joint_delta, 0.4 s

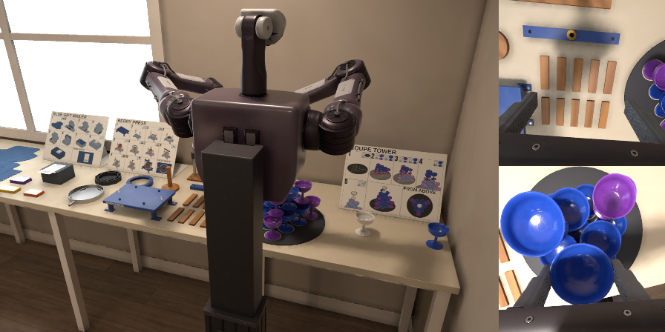R joints 110 5 -115 108 -66 1 20, 421 14 247, 20 -4 -98, -17 -99 0, 72. L joints 115 49 -131 86 -70 18 124, 532 355 265, 0 0 -100, 0 -100 0, 110. Torso joints 916. Base. Camera -888 -314 877, 86 30 -41, 33 -94 -1

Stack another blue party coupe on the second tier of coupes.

R493498495496504494498515 L500500500501500500500500 B500500500
